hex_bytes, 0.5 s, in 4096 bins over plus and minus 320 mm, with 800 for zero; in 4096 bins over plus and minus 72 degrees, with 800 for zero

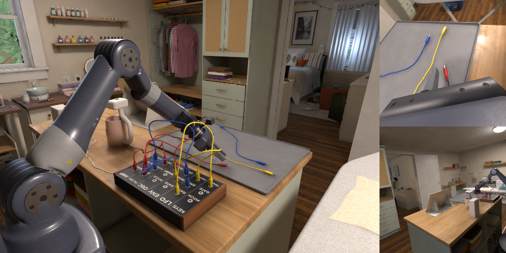R 124 418 810, 73 67 -13, -18 1 -98, 23. Base. Camera 470, 0 34 94, 100 1 0

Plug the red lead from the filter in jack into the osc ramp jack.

7CC801831800800800CA7800800800
